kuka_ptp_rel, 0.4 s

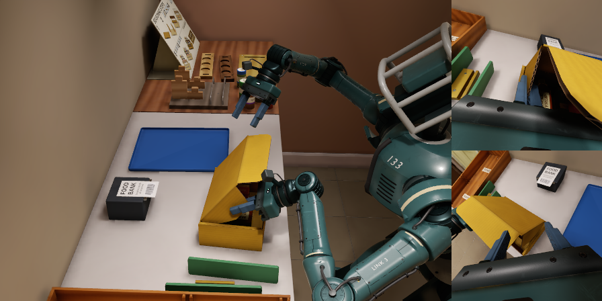R joints 102 58 -71 106 -79 74 12, 499 -182 260, 47 49 -74, 66 -74 -7, 72. L joints 67 33 -67 126 -163 91 71, 520 81 134, 89 -9 -45, -9 -100 2, 2. Torso joints 278. Base. Camera 492 1126 1005, 4 -84 -55, -100 -5 -1

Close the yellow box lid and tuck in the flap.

R: PTP_REL {A1 -1.60, A2 -12.23, A3 0.51, A4 -11.17, A5 8.25, A6 5.52, A7 -11.03}
R: GRIP(88.4)
L: GRIP(0.6)
